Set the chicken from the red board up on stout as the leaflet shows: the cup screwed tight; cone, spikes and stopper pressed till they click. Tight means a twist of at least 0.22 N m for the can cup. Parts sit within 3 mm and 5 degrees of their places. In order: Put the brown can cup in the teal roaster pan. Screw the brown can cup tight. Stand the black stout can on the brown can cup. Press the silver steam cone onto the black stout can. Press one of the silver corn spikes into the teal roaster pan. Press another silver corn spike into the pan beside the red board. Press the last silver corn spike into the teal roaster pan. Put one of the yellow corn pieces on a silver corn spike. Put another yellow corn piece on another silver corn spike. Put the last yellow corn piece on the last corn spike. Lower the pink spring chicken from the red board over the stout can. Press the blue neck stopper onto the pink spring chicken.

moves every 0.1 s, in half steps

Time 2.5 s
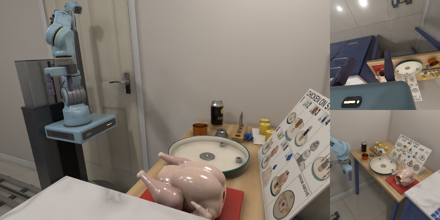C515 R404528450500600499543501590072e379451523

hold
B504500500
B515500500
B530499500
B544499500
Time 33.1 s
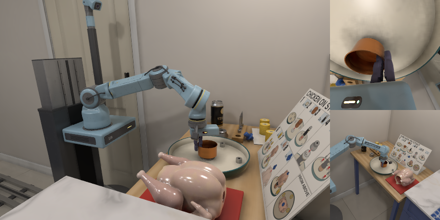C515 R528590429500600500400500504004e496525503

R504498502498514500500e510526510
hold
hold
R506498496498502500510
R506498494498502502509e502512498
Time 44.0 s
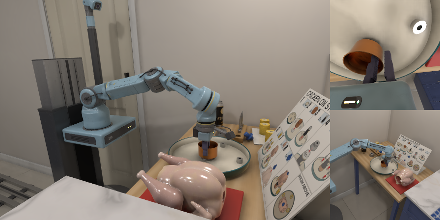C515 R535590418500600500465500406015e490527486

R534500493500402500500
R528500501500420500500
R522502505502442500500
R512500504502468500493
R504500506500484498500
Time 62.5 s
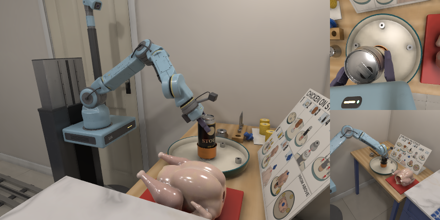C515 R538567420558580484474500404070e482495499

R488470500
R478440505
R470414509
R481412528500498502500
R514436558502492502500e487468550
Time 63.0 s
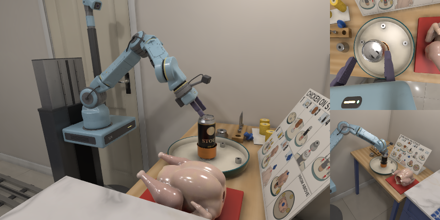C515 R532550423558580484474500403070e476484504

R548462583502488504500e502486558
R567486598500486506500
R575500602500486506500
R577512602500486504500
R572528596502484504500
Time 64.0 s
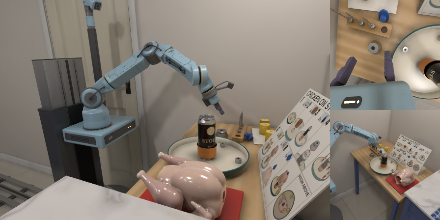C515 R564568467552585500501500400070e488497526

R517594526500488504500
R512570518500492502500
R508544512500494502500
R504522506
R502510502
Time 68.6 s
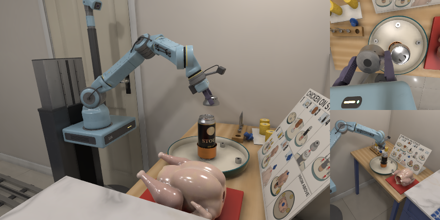C515 R544546436549587488474501403063e480488512

hold
hold
hold
hold
R492504486
R485506470498500500500
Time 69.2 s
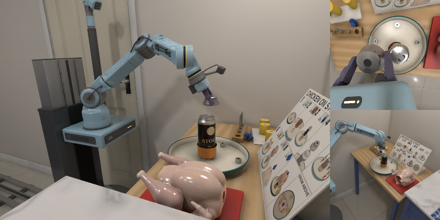C515 R544546435548587487474500404063e480488512

R477508453e501510468
R475510447e501514460
R475512445502500502500
R479512459
R489514478
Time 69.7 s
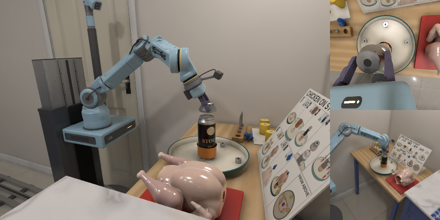C515 R538549422548587487474500404063e480491502

R494520490
R498522496
R500520500
hold
R500502502
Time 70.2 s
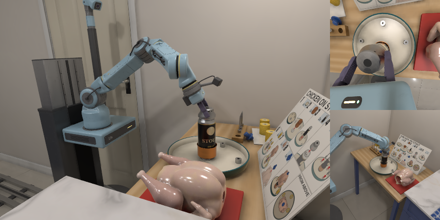C515 R537553421548587487474500404063e481492500

hold
R500500500
R500502500
R500508500
R500516500
R500518500
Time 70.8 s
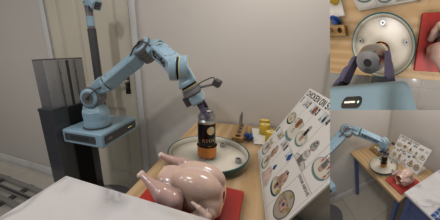C515 R537555421548587487474500403063e481493500

R500520500
R500528500
R500532498
R502536500
R502540500
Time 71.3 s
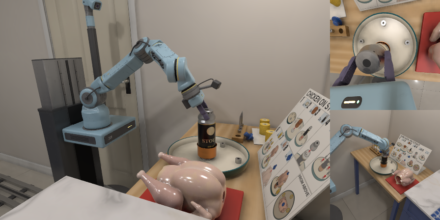C515 R537556421550586489473503404064e481493499

hold
hold
R502530500
hold
hold
hold
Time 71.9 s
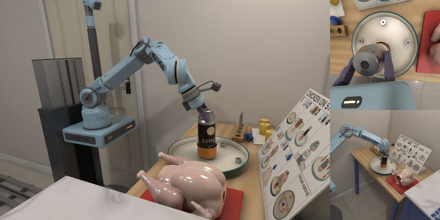C515 R537557421549586489473503404063e481494499

R502512498
R502502498496498504510
R500500498496498504504
R500500498
hold
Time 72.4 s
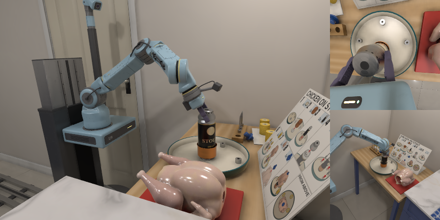C515 R537557420548587488474501403068e481494500

R500498500498500500504
R498500498
R498496494
R496480494
R494456500
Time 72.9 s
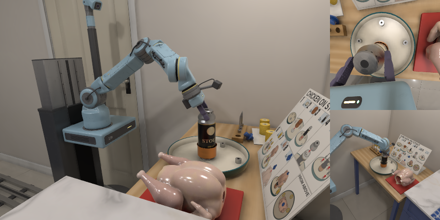C515 R536554420548587487474500403072e481493499

R490424504
R492410508500500500495
R513440530498496496500e489476526
R543492555498490492488e505492538
R562534570498486488500e515504542
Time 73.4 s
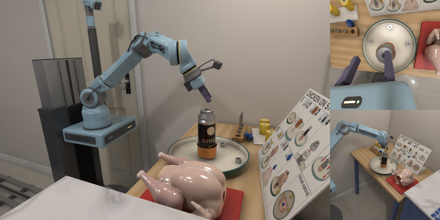C515 R541542428552585489479500402060e477486505

R566556574498486486493
R572568578496486486500
R572568578496486488494
R570566578498484488500
R570568578500484486493
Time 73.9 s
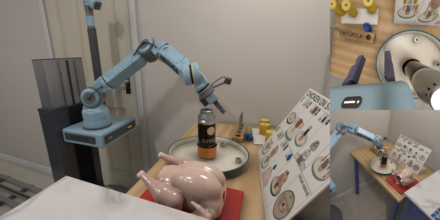C515 R561560449563577495493500400045e484492514

R570566578500486486500
R570566578500486486494e529546525
R568562576500486486500
R560558568500486488497
R547544551500488490500
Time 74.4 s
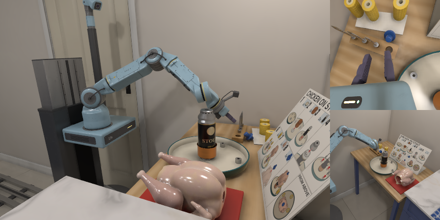C515 R579577469572569504506500400032e491504520

R533530537500492492500
R519518523
R510510512500498498500
hold
hold
hold
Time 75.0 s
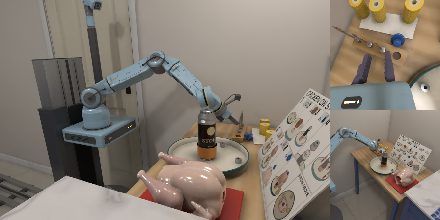C515 R583580474574567506509500400032e493508520

hold
hold
R506510502
R512520502500500500490
R518528504
R522528509500500500487
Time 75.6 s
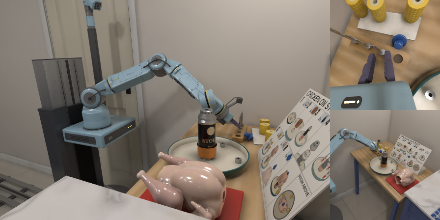C515 R586585474574567507509500400020e494511520

R522526511
R516518508500500500496
R508510506
R504502506
hold
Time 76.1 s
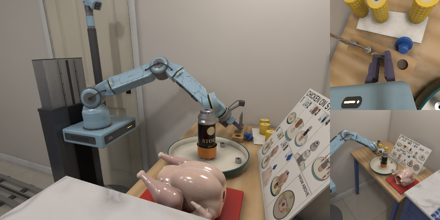C515 R589588476574567506509500400012e496516520

hold
R500502502500500500488
hold
hold
R500502500
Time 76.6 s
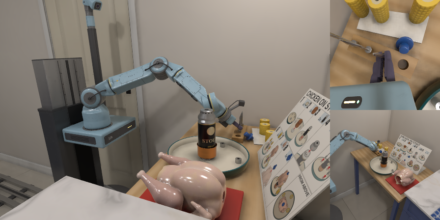C515 R588588476574567506509500400004e496516520

hold
hold
R500478500e498492508
R500456498498498500500
R500442496484484500500
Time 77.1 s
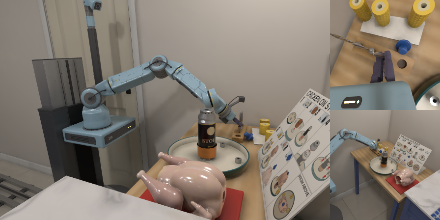C515 R588582476574567507511498401004e495514522

R498448490466468499500
R498468488446452501500
R496488488434440502500
R494498488430434508500
R492498486430434512500
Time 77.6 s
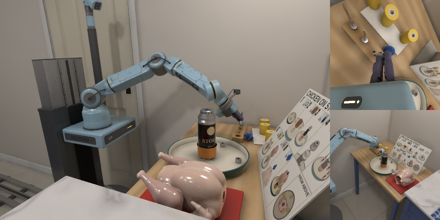C515 R587576473568573505557451434004e494510520

R492500486427436520500e506512508
R490502482429436526500e508520514
R486502482433436532500
R485500476437438538500
R483502474443432543500
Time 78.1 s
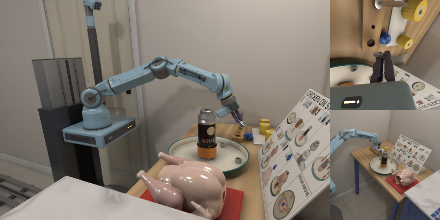C515 R584576468546588489589456516004e496515521

R481502471451428545500
R479502467457424543500
R479500465461420541500
R479500459461418537500
R479500457461418533500
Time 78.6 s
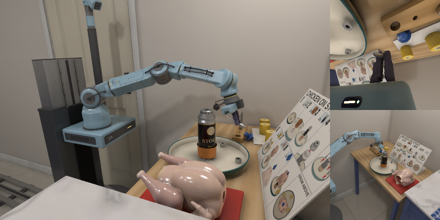C515 R578576458523594476557507582004e497521512

R481500455457418533500e500504504
R483500452453422535500
R483500450449424541500
R483500448449430547500
R485500450451432553500
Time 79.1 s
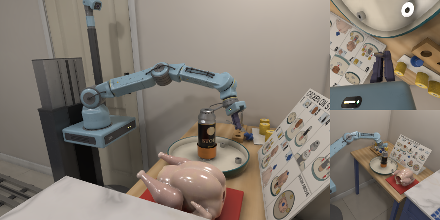C515 R573576444514584448480554582004e498523514

R487500454457436557500
R487498456462434561500
R489502456468432565500
R493502458474432565500
R493504460478432567500
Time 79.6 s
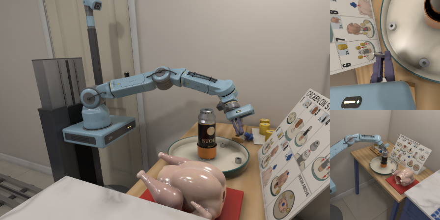C515 R571576432507570429412538529004e498528511

R493506456482436566500
R493510450486442562500
R493516448493460542500
R493520454497478520500
R495518470500492508500
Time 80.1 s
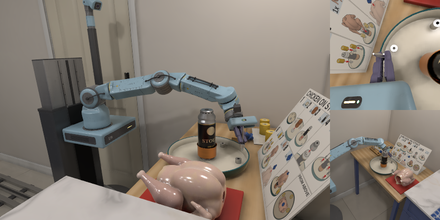C515 R568580419507567426400500490004e497532501

R498512488
R500506498500500500500
hold
hold
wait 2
R490500490
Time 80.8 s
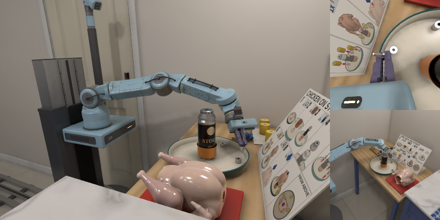C515 R568581418507567426401500490004e497534500

R481500479
R475502475
R479506479
R486512488
R494518496e502508504
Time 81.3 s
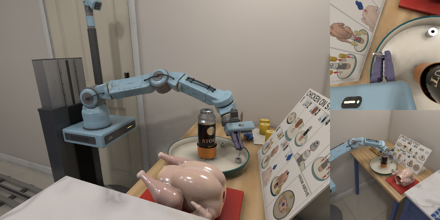C515 R563583413507567426401500490004e496530499

R500520500e504516504
R502518500e502514500
R500510500e500506500
Re500500498
hold
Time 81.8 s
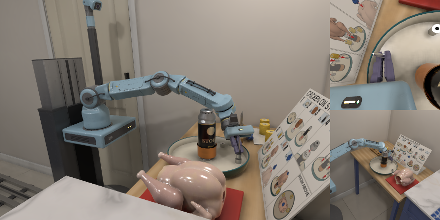C515 R563587413507567426401500490004e497533499

hold
R500508500
R500516500
R500518500
R500520500502500500500
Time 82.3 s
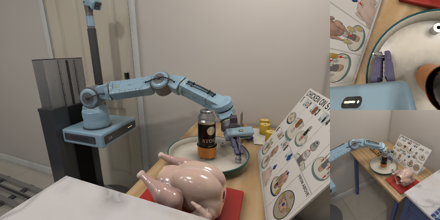C515 R563588413508567426401500490004e497533499

R500526500
R500534500
R500538500
R500544500
R500550500
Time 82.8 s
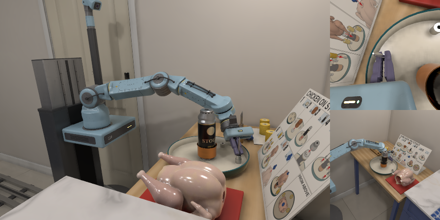C515 R563588413508566425401501490004e497534499

R500554500
hold
hold
hold
R500526500
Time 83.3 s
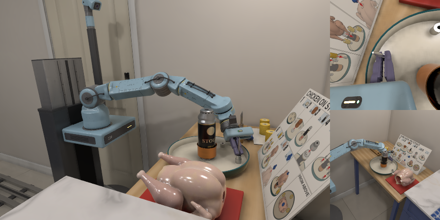C515 R563588413508565425401501490004e497534500

R500504500508500502510
R500498500506500502507
hold
hold
R502498500502500500507
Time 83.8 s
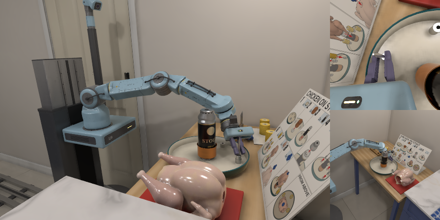C515 R563588413507567426401500490013e497533499

R498498500
R492496502
R492486516e501476528
R497474536e503468544
R514470566502500498500
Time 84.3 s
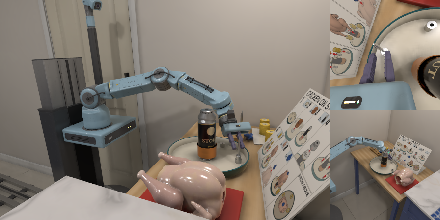C515 R562584419508568427401500490020e497528504

R530480585504506494503
R534490581509528472500
R528498561513552446500
R521500545520564432500
R517500536524564433500
